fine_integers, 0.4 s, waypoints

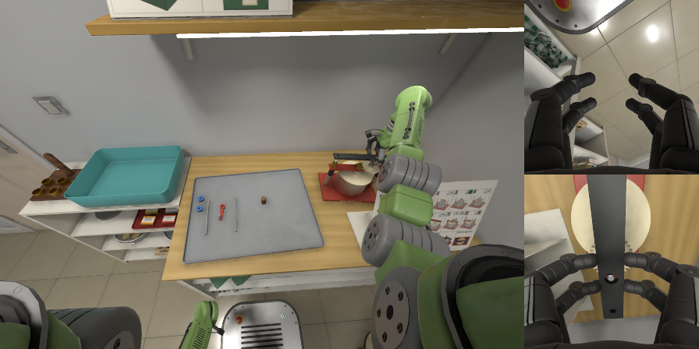R 612 -509 1072, 0 1 -100, 99 -13 0, 25, tips 18 -21 129, 18 20 130, -18 20 130, -18 -20 130. L 129 255 546, -10 24 -97, -83 51 21, 40, tips 18 28 147, 18 -28 147, -18 -28 147, -18 28 147. Base. Camera 109 -7 1618, 64 -4 -77, -7 -100 0
61240,-50901,107229,-23554,-20632,-164,2477,1845,-2107,12920,1842,1970,12962,-1842,2019,12957,-1842,-2047,12951,12934,25464,54588,-14865,27016,4028,3987,1842,2807,14674,1842,-2779,14654,-1842,-2780,14654,-1842,2767,14650,0,0,0

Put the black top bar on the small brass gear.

61246,-50843,105634,-23553,-20634,-175,1017,1845,-1443,12561,1842,935,12510,-1842,940,12502,-1842,-956,12498,13000,25465,54613,-14853,27011,4021,3958,1842,2804,14678,1842,-2758,14671,-1842,-2758,14671,-1842,2831,14668,5,-20,-2
